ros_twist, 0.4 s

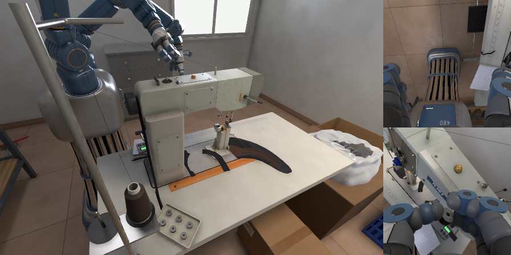R 402 -357 476, 31 -66 -69, -68 -66 33, 6, tips 0 -16 106, 15 9 106, -16 18 110. L 523 -69 327, 0 0 -100, 0 -100 0, 115, tips 0 72 116, 15 -71 117, -15 -71 117. Camera 164 -1032 641, 35 74 -57, 91 -42 2

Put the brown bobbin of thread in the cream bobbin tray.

right_twist: {linear: {x: -0.166, y: -0.101, z: 0.102}, angular: {x: 0.19, y: 0.04, z: 0.11}}
right_gripper: {position: 0.000}
right_thumb: {thumb_x: 0.000, thumb_y: 0.000, thumb_z: 0.000}
right_index: {index_x: 0.000, index_y: 0.000, index_z: 0.000}
right_middle: {middle_x: 0.000, middle_y: 0.000, middle_z: 0.000}
left_twist: {linear: {x: 0.000, y: 0.000, z: 0.000}, angular: {x: 0.00, y: 0.00, z: 0.00}}
left_gripper: {position: 0.115}
left_thumb: {thumb_x: 0.000, thumb_y: 0.000, thumb_z: 0.000}
left_index: {index_x: 0.000, index_y: 0.000, index_z: 0.000}
left_middle: {middle_x: 0.000, middle_y: 0.000, middle_z: 0.000}
